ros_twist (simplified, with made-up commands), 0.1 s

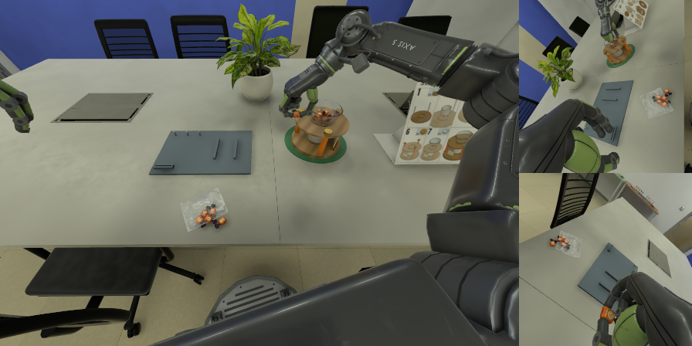R 508 -247 211, -1 0 -100, 22 98 0, 6, tips 18 31 107, 18 61 108, 6 43 67, -10 41 60, -22 41 54. L 424 312 340, 0 0 -100, -48 88 0, 29, tips 15 -25 125, 24 -68 125, 7 -69 125, -10 -40 66, -21 -39 59. Base. Head -16 50. Camera 95 -20 505, 61 -17 -77, -27 -96 0

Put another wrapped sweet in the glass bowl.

right_twist: {linear: {x: 0.120, y: -0.220, z: -0.009}, angular: {x: -0.05, y: -0.03, z: -1.28}}
right_gripper: {position: 0.003}
right_thumb: {thumb_x: 0.000, thumb_y: 0.000, thumb_z: 0.000}
right_index: {index_x: 0.000, index_y: 0.000, index_z: 0.000}
right_middle: {middle_x: 0.000, middle_y: 0.000, middle_z: 0.000}
right_ring: {ring_x: 0.000, ring_y: 0.000, ring_z: 0.000}
right_little: {little_x: 0.000, little_y: 0.000, little_z: 0.000}
left_twist: {linear: {x: 0.000, y: 0.000, z: 0.000}, angular: {x: 0.00, y: 0.00, z: 0.00}}
left_gripper: {position: 0.029}
left_thumb: {thumb_x: 0.000, thumb_y: 0.000, thumb_z: 0.000}
left_index: {index_x: 0.000, index_y: 0.000, index_z: 0.000}
left_middle: {middle_x: 0.000, middle_y: 0.000, middle_z: 0.000}
left_ring: {ring_x: 0.000, ring_y: 0.000, ring_z: 0.000}
left_little: {little_x: 0.000, little_y: 0.000, little_z: 0.000}
cmd_vel: {linear: {x: 0.000, y: 0.000}, angular: {z: 0.00}}
head: {pan: 0.00, tilt: 0.00}
